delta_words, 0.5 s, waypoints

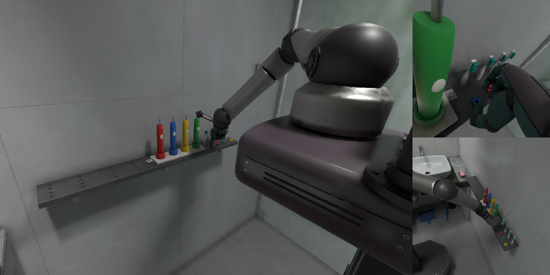R 52 385 920, -20 96 21, 25 -16 95, 16, tips 17 25 107, 17 69 107, 6 43 74, -10 40 66, -21 39 60. Base. Camera 415, 2 37 93, 100 -6 0

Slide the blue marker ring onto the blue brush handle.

R right 1 down 3 away 4 tipnear 7 cw 5 tipleft 3 open 1t500500500i500500500m500500500r500500501l500500500 B500500500
